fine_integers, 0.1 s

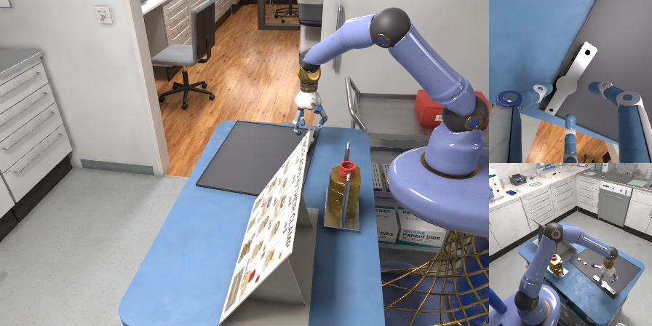R 502 -171 74, 0 0 -100, 100 -8 0, 64, tips 0 -40 147, 34 20 147, -35 20 147. Base. Camera 438 1064 779, 19 -80 -57, -98 -21 -4
50183,-17115,7405,-23128,-21257,65,6380,0,-3985,14667,3442,2003,14667,-3483,1972,14673,0,0,0

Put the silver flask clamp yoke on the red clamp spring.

50200,-17116,6681,-23183,-21299,18,6377,0,-3991,14665,3453,1960,14661,-3493,1973,14667,1,0,0
